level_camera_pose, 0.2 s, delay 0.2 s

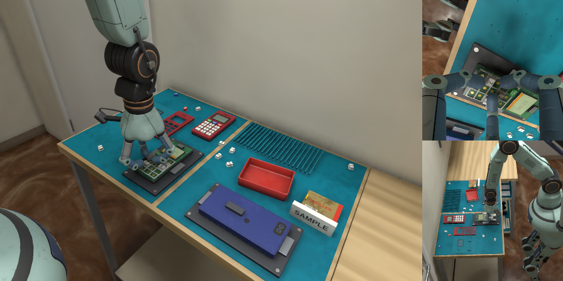R -135 440 483, 0 100 0, 59 0 81, 24, tips 0 -20 133, 17 10 133, -17 10 133. Base. Camera 471, 2 61 79, 100 -4 0
R466610371500600500559500581024t500500500i500500500m500500500 B500500500

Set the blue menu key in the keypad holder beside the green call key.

R466605372500600500559500581046t500487502i516509506m485509506
